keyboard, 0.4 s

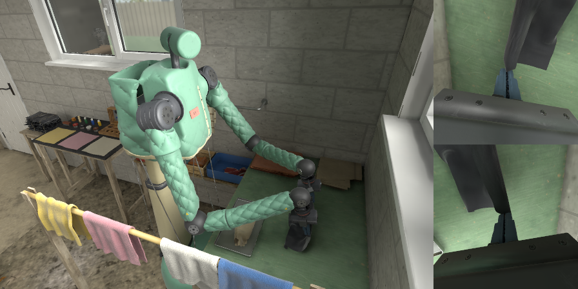R 365 1022 832, 25 96 -9, 89 -26 -36, 2. L 448 1022 1037, 24 96 -10, -89 26 37, 2. Base. Camera 1974, -3 53 85, 100 6 0

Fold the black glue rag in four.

R> d16 f12 s6 j1 L> d16 f13 s7 j1 z2
